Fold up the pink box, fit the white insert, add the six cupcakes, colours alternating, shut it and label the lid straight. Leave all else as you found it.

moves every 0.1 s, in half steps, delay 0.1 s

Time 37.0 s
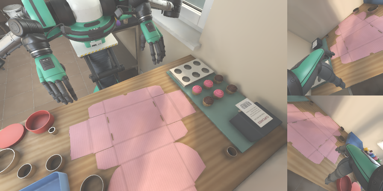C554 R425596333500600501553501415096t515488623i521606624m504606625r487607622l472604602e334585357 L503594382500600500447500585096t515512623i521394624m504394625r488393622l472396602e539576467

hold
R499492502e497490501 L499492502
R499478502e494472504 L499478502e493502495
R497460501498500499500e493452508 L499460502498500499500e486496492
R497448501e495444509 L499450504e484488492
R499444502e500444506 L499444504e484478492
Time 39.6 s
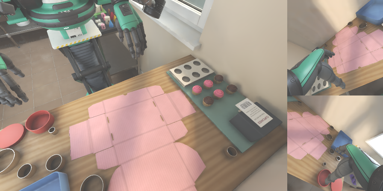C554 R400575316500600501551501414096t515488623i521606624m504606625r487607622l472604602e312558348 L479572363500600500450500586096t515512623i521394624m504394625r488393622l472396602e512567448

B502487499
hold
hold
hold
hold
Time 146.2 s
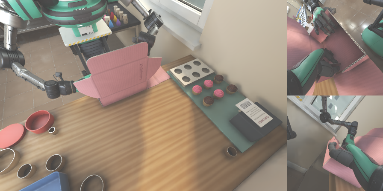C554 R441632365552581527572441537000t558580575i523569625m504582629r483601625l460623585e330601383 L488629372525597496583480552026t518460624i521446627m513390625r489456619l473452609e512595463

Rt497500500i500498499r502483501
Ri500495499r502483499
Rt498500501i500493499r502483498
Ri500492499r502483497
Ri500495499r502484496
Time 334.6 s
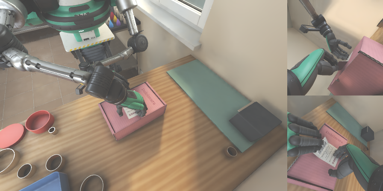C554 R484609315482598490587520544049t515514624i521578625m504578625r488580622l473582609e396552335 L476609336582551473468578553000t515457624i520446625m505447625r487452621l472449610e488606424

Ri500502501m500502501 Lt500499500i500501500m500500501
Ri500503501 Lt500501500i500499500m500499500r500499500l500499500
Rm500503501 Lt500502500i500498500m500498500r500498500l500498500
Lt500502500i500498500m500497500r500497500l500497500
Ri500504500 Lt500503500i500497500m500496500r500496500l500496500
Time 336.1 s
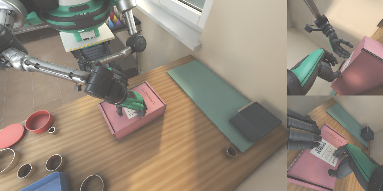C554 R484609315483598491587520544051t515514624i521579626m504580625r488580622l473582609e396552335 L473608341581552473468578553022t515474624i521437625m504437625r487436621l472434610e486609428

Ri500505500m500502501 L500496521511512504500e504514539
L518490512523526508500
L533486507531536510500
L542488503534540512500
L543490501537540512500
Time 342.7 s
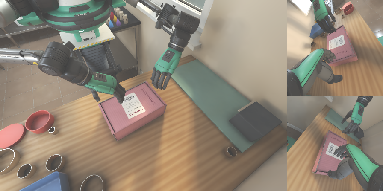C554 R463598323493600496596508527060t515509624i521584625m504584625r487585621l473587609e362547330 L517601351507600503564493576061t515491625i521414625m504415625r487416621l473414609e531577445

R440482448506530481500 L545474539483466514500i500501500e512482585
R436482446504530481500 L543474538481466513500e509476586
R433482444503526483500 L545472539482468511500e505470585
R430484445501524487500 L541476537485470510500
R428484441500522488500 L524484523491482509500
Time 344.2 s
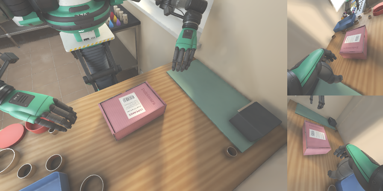C554 R434590298517598498598483487060t515509624i521584625m504584625r487585621l473587609e330548342 L532592363494598483531517594060t515491625i521416626m504416625r487415621l473413609e533570473

hold
hold
hold
hold
hold
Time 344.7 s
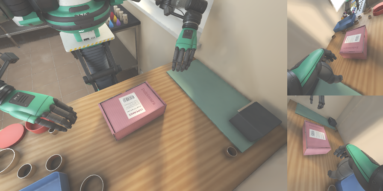C554 R434590298517599498598483487060t515509624i521584625m504584625r487585621l473587609e330548342 L532592363494598483531517594060t515491625i521416626m504416625r487415621l473413609e533570473

hold
hold
hold
hold
hold
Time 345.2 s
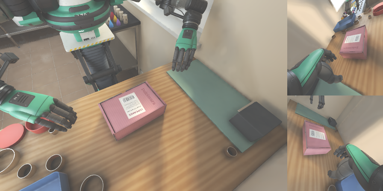C554 R434590298517599498598483487060t515509624i521584625m504584625r487585621l473587609e330548342 L532592363494598483531517594060t515491625i521416626m504416625r487415621l473413609e533570473

done
